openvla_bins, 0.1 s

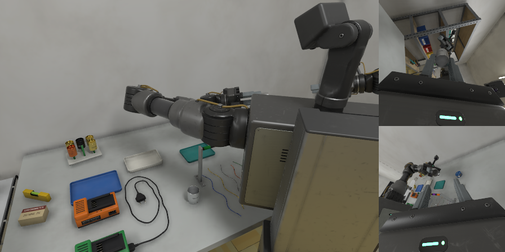R 486 -144 898, -85 5 52, 53 4 85, 56. L 287 -119 965, 97 -10 -24, -25 -59 -77, 32. Base. Camera 636, -1 -87 -49

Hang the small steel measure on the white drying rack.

128 128 128 128 128 128 130 110 130 129 120 117 132 2 128 128 128
